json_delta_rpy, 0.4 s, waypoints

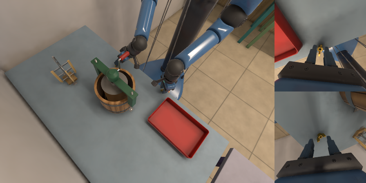R 422 -151 49, 26 -47 -85, 96 3 28, 45. L 363 169 28, 0 0 -100, -57 -82 0, 26. Base. Camera 748 263 739, -33 -25 -91, -68 73 5

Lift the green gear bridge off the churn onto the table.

{"right": {"position": {"x": 5.1, "y": -10.7, "z": 4.9}, "rotation": {"roll": 10.6, "pitch": -0.8, "yaw": -13.4}, "grip": 0.39}, "left": {"rotation": {"roll": 0.0, "pitch": 0.0, "yaw": 0.1}}, "base": {"forward": 0.0, "left": -0.1, "turn_left": 0.0}}
